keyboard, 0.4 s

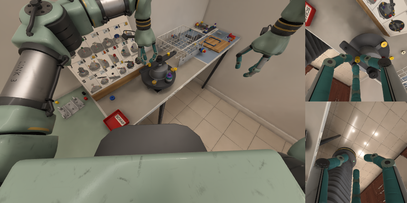R 413 307 361, 2 100 -1, 66 -2 -75, 45, tips 0 -30 146, 26 16 147, -26 15 146. L -32 340 474, 3 100 -3, -43 4 90, 23, tips 0 20 146, 17 -10 146, -17 -10 146. Base. Camera 558, 0 85 53, 100 0 0

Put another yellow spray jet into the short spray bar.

R> a1 L> a95 r7 s21 z3 index 1 -1 1
